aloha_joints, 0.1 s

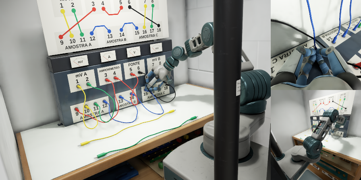R joints 79 -61 39 80 -43 25 -22, 670 -136 90, 55 46 -70, 59 37 71, 2, tips 0 -13 157, 12 0 157, 0 8 156, -9 0 155. Torso joints 581. Base. Camera -341 549 441, 83 -49 -28, -53 -84 -10
[1.384, -1.058, 0.685, 1.401, -0.747, 0.440, -0.386, 0.01, 0.000, -0.013, 0.157, 0.012, 0.000, 0.157, 0.000, 0.008, 0.156, -0.009, 0.000, 0.155, 0.581, 0.000, 0.000, 0.000]

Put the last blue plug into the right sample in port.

[1.388, -1.061, 0.682, 1.406, -0.746, 0.440, -0.387, 0.00, 0.000, -0.008, 0.153, 0.004, 0.000, 0.150, 0.000, 0.003, 0.151, -0.004, 0.000, 0.151, 0.581, 0.000, 0.000, 0.000]
